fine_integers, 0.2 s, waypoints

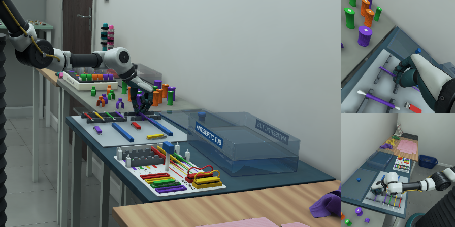R 602 -267 33, -2 1 -100, 93 -37 -2, 2, tips 15 37 125, 24 53 126, 6 53 126, -10 40 66, -22 39 60. Base. Camera -820 -1747 542, 71 66 -24, 69 -72 6
60158,-26698,3316,-25855,-17565,161,173,1473,3657,12516,2430,5345,12582,610,5316,12573,-1006,4021,6600,-2157,3887,5968,0,0,0

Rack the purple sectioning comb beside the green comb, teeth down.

59850,-27320,4934,-25853,-17570,158,0,1575,4996,12058,2231,4785,12387,609,5194,12364,-1006,4021,6350,-2057,3987,5768,0,-6,-1
